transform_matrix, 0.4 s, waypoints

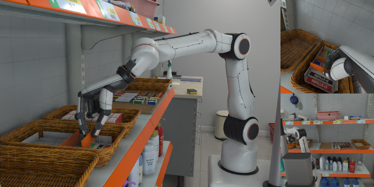R 555 451 75, 4 26 -96, 100 3 5, 0, tips 21 57 176, 34 76 178, 8 77 178, -14 61 79, -31 60 73. Base. Camera 224 1214 357, 22 -96 -19, -97 -23 1
matrix: -0.047 0.998 0.044 0.555 0.964 0.033 0.263 0.451 0.261 0.055 -0.964 0.075; gripper: 0.000; thumb: 0.021 0.057 0.176; index: 0.034 0.076 0.178; middle: 0.008 0.077 0.178; ring: -0.014 0.061 0.079; little: -0.031 0.060 0.073
base: 0.000 0.000 0.000

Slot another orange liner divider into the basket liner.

matrix: -0.042 0.998 0.046 0.553 0.957 0.027 0.288 0.449 0.286 0.056 -0.957 0.070; thumb: 0.022 0.071 0.171; index: 0.032 0.069 0.175; middle: 0.008 0.069 0.174; ring: -0.015 0.061 0.079; little: -0.030 0.059 0.073
base: 0.000 0.001 0.000
